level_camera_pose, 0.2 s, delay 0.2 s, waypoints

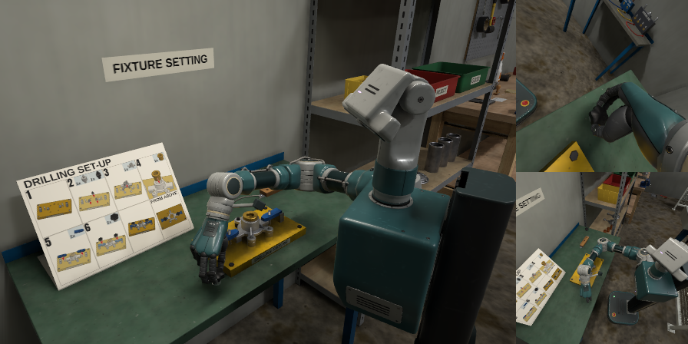R -106 620 739, 0 100 0, -34 0 -94, 36, tips 15 20 124, 24 71 125, 7 72 125, -10 42 56, -22 41 51. Base. Camera 678, 0 42 91, 100 0 0
R473655435500600500466500406036t500500500i500500500m500500500r500500500l500500500 B500500500

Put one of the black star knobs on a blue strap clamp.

R473654435500600499467499406022t501519496i499491498m500490497r500501500
